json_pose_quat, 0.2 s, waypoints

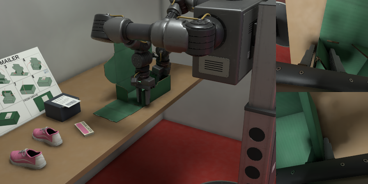R 468 -128 18, 21 -3 -98, -6 -100 2, 11. L 424 84 24, 1 0 -100, 100 -8 1, 39. Base. Camera -397 1262 730, 53 -74 -42, -82 -57 -5
{"right": {"position": [0.468, -0.128, 0.018], "rotation": [0.013, 0.994, -0.030, 0.106], "gripper": 0.011}, "left": {"position": [0.424, 0.084, 0.024], "rotation": [0.001, 0.734, 0.679, 0.003], "gripper": 0.039}, "base": [0.000, 0.000, 0.000]}

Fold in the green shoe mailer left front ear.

{"right": {"position": [0.472, -0.129, 0.004], "rotation": [0.018, 0.991, -0.032, 0.128]}, "left": {"position": [0.430, 0.119, 0.024], "rotation": [-0.001, 0.734, 0.679, 0.002], "gripper": 0.064}}
